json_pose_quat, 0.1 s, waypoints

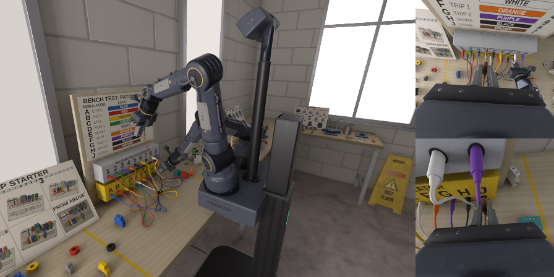R 532 30 74, 71 0 -70, -1 -100 0, 11. L 465 241 385, 50 -1 -87, -1 -100 0, 11. Base. Camera -271 877 679, 47 -83 -32, -86 -50 4
{"right": {"position": [0.532, 0.030, 0.074], "rotation": [0.001, 0.922, -0.004, 0.388], "gripper": 0.011}, "left": {"position": [0.465, 0.241, 0.385], "rotation": [0.002, 0.966, -0.005, 0.259], "gripper": 0.011}, "base": [0.000, 0.000, 0.000]}

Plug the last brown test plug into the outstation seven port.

{"right": {"position": [0.535, 0.030, 0.073], "rotation": [0.003, 0.923, -0.005, 0.385], "gripper": 0.000}, "left": {"position": [0.465, 0.242, 0.385], "gripper": 0.000}, "base": [0.000, -0.001, 0.000]}
